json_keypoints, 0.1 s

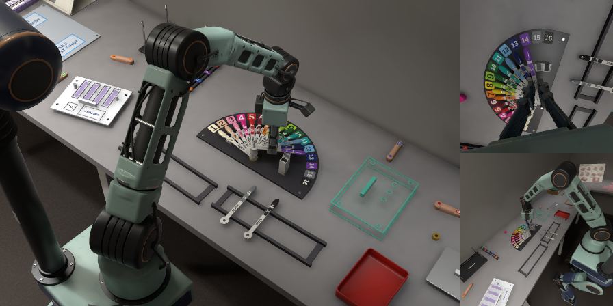R 548 62 74, 0 0 -100, -82 -57 0, 9. Base. Camera -277 -563 1238, 47 45 -76, 69 -72 0
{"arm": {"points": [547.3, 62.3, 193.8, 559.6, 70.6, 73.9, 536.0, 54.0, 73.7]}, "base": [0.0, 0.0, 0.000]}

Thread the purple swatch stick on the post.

{"arm": {"points": [547.3, 62.4, 194.0, 565.5, 74.8, 74.1, 530.3, 49.9, 73.9]}, "base": [0.0, 0.1, 0.000]}
